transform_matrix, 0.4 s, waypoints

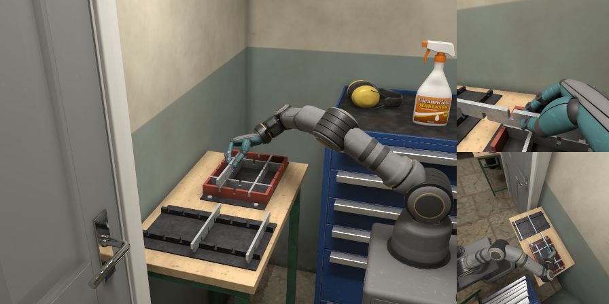R 587 -130 87, 10 75 -65, 99 -9 6, 0, tips 13 34 104, 20 45 106, 6 46 105. Base. Camera 173 1078 731, 30 -85 -43, -95 -32 -2
matrix: 0.014 0.994 0.105 0.587 0.655 -0.088 0.750 -0.130 0.755 0.058 -0.653 0.087; gripper: 0.000; thumb: 0.013 0.034 0.104; index: 0.020 0.045 0.106; middle: 0.006 0.046 0.105
base: 0.000 0.000 0.000

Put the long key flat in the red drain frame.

matrix: 0.015 0.994 0.105 0.563 0.655 -0.089 0.750 -0.198 0.755 0.058 -0.653 0.068; thumb: 0.019 0.074 0.077; index: 0.015 0.025 0.094; middle: 0.003 0.027 0.093
